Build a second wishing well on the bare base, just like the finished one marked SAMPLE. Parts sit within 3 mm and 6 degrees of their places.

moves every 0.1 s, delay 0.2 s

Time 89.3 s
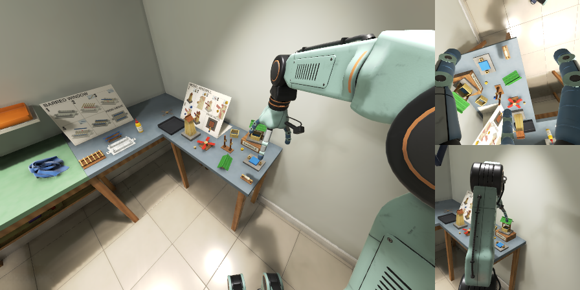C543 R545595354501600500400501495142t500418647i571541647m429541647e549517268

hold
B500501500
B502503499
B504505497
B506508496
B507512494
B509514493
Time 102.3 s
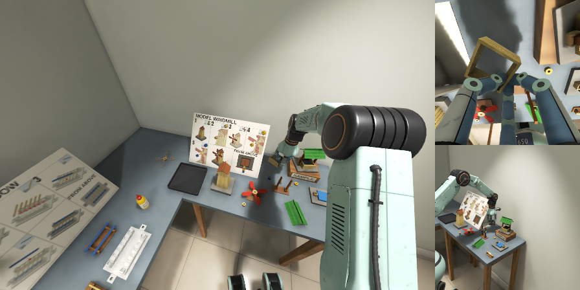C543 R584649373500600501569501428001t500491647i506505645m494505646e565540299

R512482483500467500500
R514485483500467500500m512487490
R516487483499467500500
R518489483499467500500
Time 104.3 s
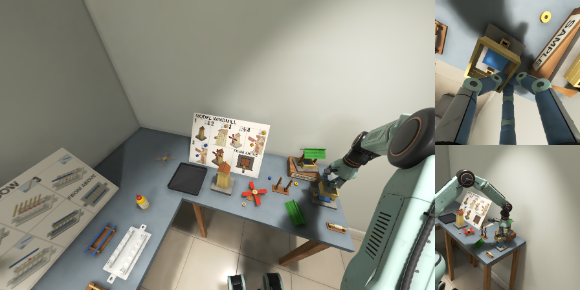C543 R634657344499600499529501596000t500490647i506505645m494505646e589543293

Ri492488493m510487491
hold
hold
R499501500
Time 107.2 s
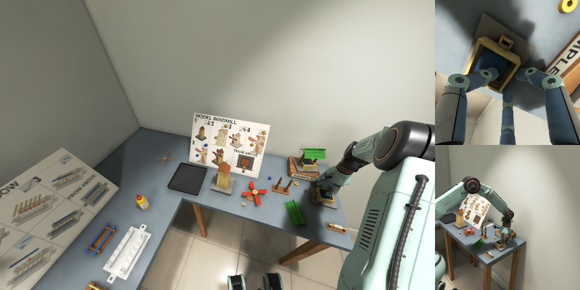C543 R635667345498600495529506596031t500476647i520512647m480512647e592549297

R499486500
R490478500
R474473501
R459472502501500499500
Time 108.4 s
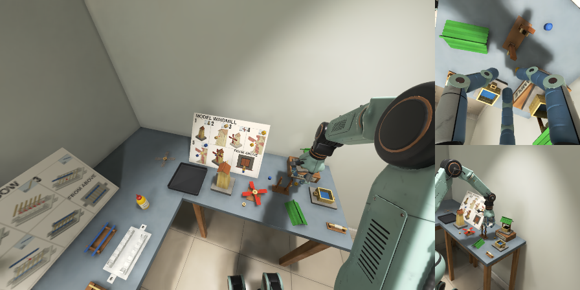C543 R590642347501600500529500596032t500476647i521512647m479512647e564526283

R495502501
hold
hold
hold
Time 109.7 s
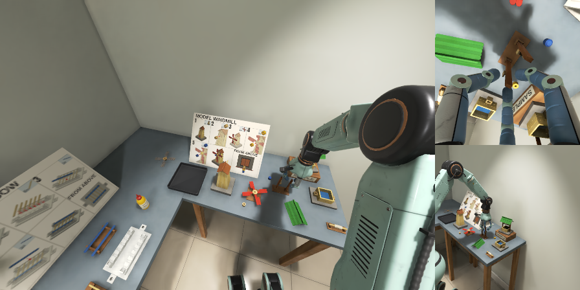C543 R587653347500600500528500596028t500478647i519511647m481511646e565530288

Rt500506501i495497501m505497501
hold
Rt500507501
Rt500508499i494497500m505497500
Ri494496499m506497499
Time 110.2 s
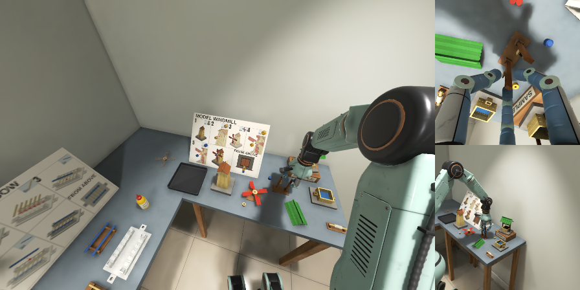C543 R588653347500600500528499596019t500483648i515509648m484509648e565530288

Ri493496498m506496499
Ri494496498m507496498
Ri494496498m507496498
Rt500501500i492496497m508496497
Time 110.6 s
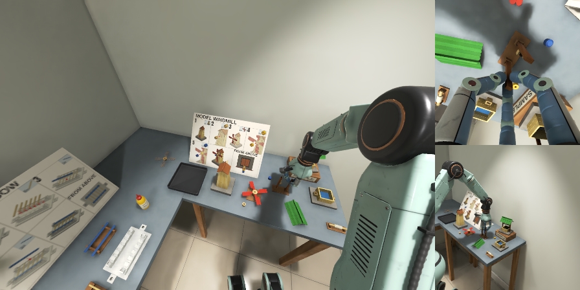C543 R588653347500600500528499596006t500489647i509505647m490505647e565530288

Rt500502499i490496495m509496496
Rt500504498i489496494m511496494
Rt500505497i488497494m512497494
R500499500t500506497i488498494m512498494
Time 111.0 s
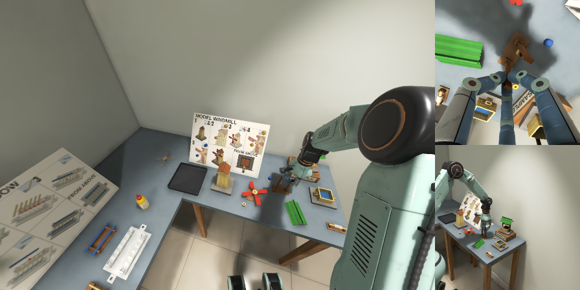C543 R588653347500600500528499596004t500489647i509504647m491504647e565530288

R500495500t500506497i487499494m513499494
R500489500
R503482499
R508479498
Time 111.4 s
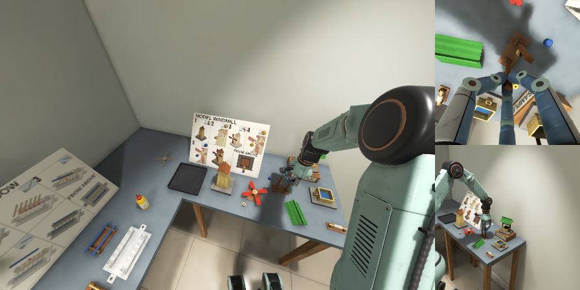C543 R588652347500600501528499596003t500490646i508505647m491505647e564529287

R523481495
R538485492
R548487490
R551489490
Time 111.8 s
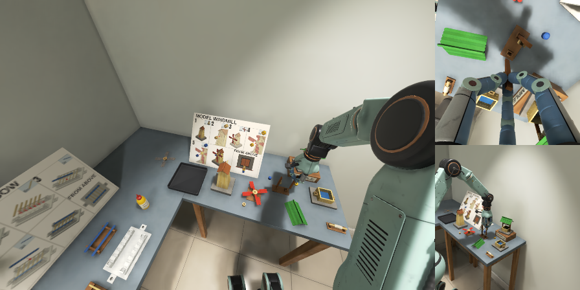C543 R595643346500600501529499596003t500491646i508505647m491505647e567526283

R547494491
R540499492
R527505494
R514510497500501499500
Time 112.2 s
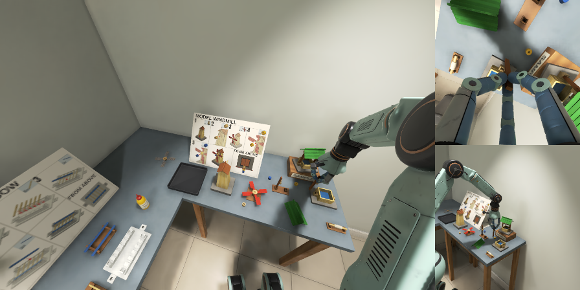C543 R616640341500600501529500596003t500491646i508505647m491505647e575528282

R505507499
hold
hold
hold
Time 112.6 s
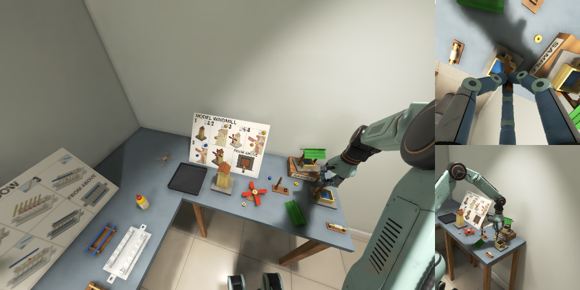C543 R621642340500600500529499596003t500491646i508505647m491505647e577529283

R500502500
R500503500
R500504500501501500500
R500504501501502499500
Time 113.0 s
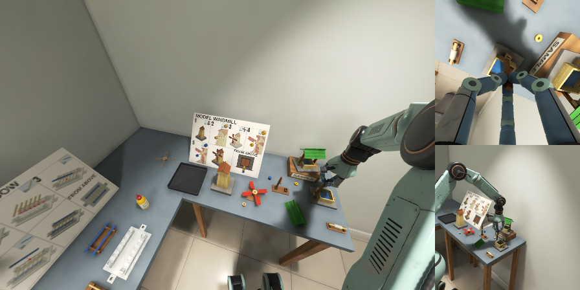C543 R621643340501600500529499596003t500491646i508505647m491505647e577529283

R500504500501502499500
R500504500502501499500
R501504500501501500500
R500505500
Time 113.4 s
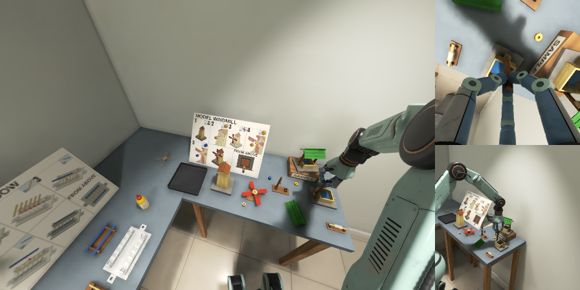C543 R621645340502600503532497595003t500491646i508505647m491505647e577529283

R500505500
R500505500
R500505500
R500505500
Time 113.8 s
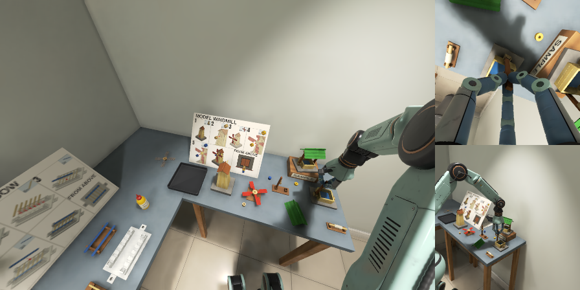C543 R622647340502600503532497595003t500491646i508505647m491505647e578530284

R500505500
R500505500
R500505500
R500505500
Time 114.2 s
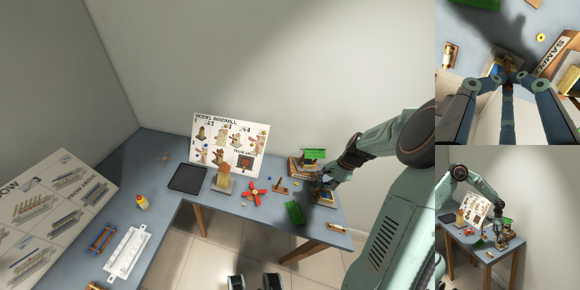C543 R622649340501600503532497595003t500491646i508505647m491505647e578531285

R500505500
R500505500
R500504500
hold
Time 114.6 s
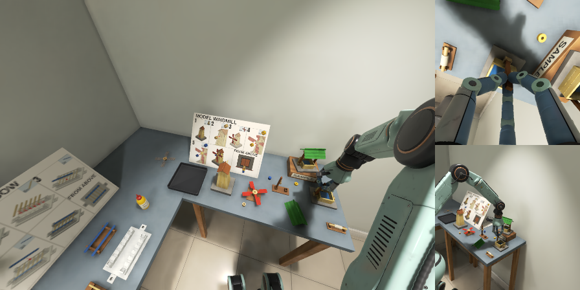C543 R622651340501600503532497595003t500491646i508505647m491505647e579532286

hold
Rt500499500i493499497m507499497
Rt500499500i499500500m501500500
Rt500498500i502501500m498501500
Rt500497500i503502500m496502500
R500501501t500490500i509506499m491506499
Rt500487500i514508499m487508499
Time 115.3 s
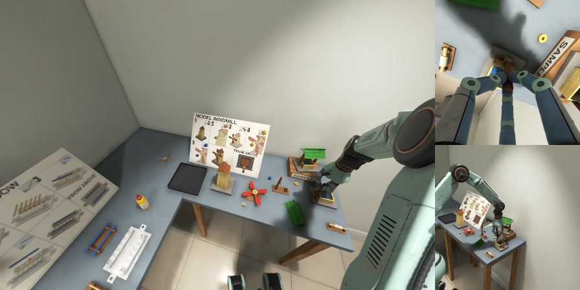C543 R622652340501600503532497595008t500489646i510506647m489506647e579532286

Rt500489500i510506499m490506499
Ri506503500m495503500
Ri501501500
hold
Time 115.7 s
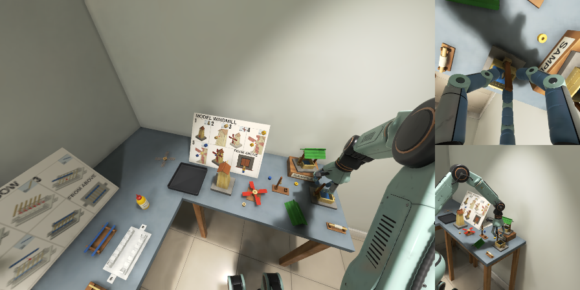C543 R622652340501600503532497595034t500476646i522512646m478513646e579532287

R500495500
R500485500
R493475501
R482468503
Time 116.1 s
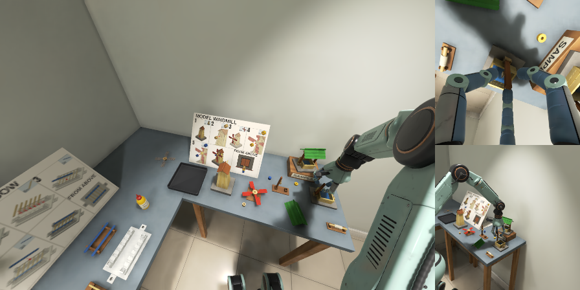C543 R621649340502600503532497595034t500475646i522513646m478513647e578531285

R467471507
R452485511499499500500
R442496514498498500500
R441500514
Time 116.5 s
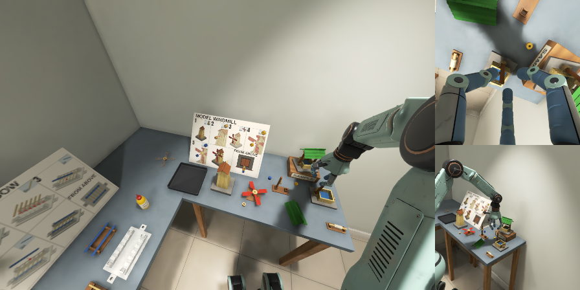C543 R608638344502600502532497595034t500475646i522513646m478513647e569525281

R442502513499499501500
R447505512
R459509510
R476513506
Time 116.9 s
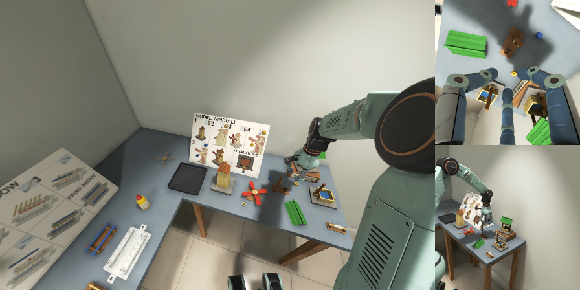C543 R583639349502600501530499595034t500475646i522513646m478513647e561524282

R489512502500499501500
R497506501
hold
hold
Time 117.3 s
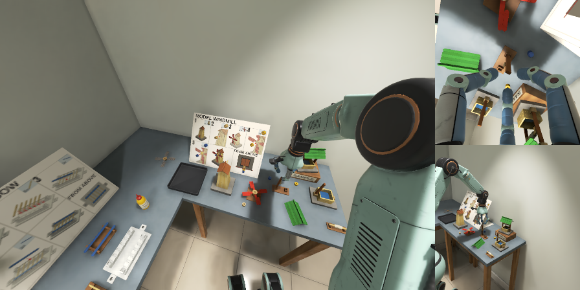C543 R576643351501600501529499596034t500475646i522513646m478513647e559526284

hold
R500507499499500501500t500501500i498498499m503498499
R500514499t500506498i492495497m509495497
R500518500t500502500i497498499m503498499
R500518500t500507498i492495497m508495497
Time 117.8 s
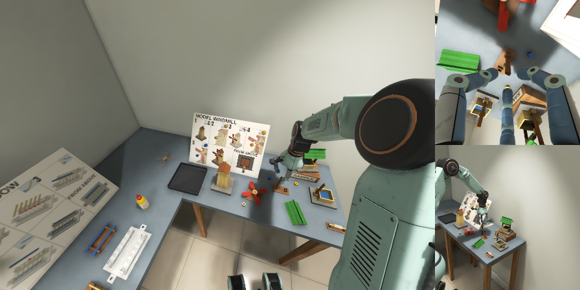C543 R576645351501600500529500596032t500476646i521512646m479512646e559527286

R500515500t500500501i500500501m500499500
R500511500t500504499i495497499m506497498
Rt500496502i505503503m495503503
R500501500t500497501
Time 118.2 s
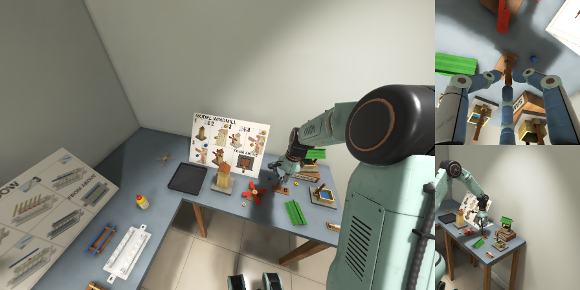C543 R576652351500600500529500596019t500481645i515509644m486508644e560530289

Ri505503502m494503502
hold
R500500500t500506502i495497501m505497501
Rt500506502i495497501m505497501
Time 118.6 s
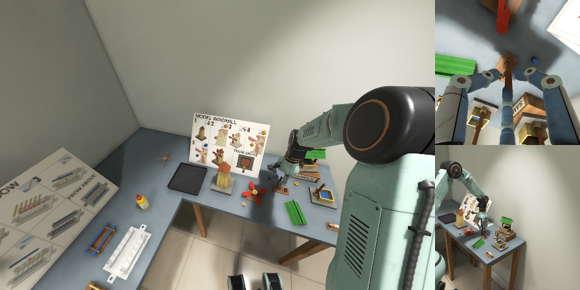C543 R576653351500600500529500596028t500478646i519511647m481511647e560530289

Rt500506501
Rt500508499i494497500m506497500
Ri494496499m506497499
Ri493496498m507496498
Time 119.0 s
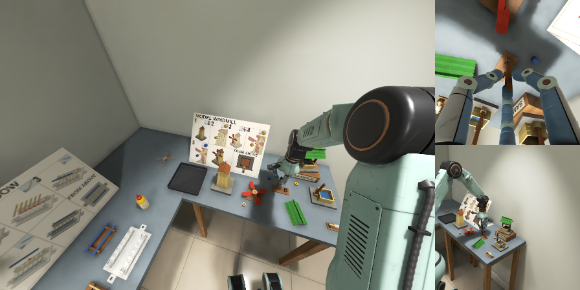C543 R576653351500600500529500596017t500484648i515508648m486508648e560530289

Rt500502499i494496498m506496498
Ri493496497m507496497
Rt500502498i491496496m508496497
Rt500503498i490497495m509496496
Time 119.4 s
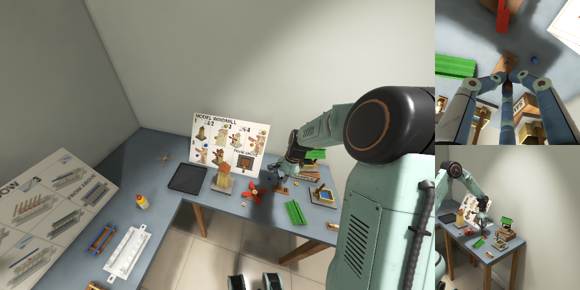C543 R576653351500600500529500596005t500489647i509504647m491505647e560530289

Rt500504498i489497495m510497496
Rt500506498i488498494m511497494
Ri487499494m512498494
R500499500
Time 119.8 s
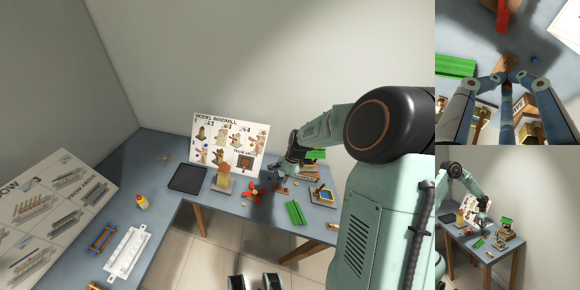C543 R576653351500600500529500596004t500489647i509504647m491504647e560530289

R500494500
R500487500
R501480499500504500500
R503475497500509500500
